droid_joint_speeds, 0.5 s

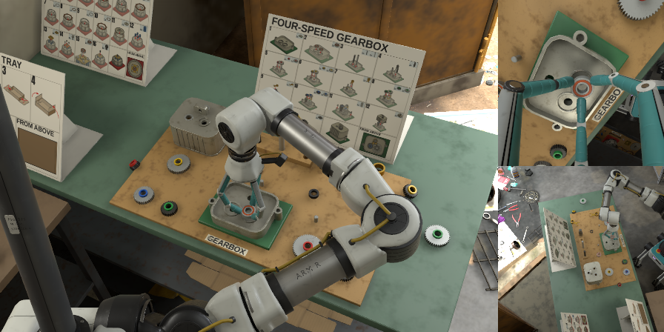R joints 140 67 -111 113 -75 94 69, 499 -279 66, 0 1 -100, -90 43 1, 29, tips 0 -18 199, 19 12 199, -19 12 199. Torso joints 140. Base. Camera -278 -378 1157, 64 7 -77, 3 -100 -7

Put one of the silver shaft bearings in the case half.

[-0.04, 0.01, -0.01, 0.00, -0.03, -0.03, -0.01, 0.92, 0.000, -0.003, 0.001, 0.000, 0.000, 0.000, 0.000, 0.000, 0.000, 0.000, 0.000, 0.000, 0.000]
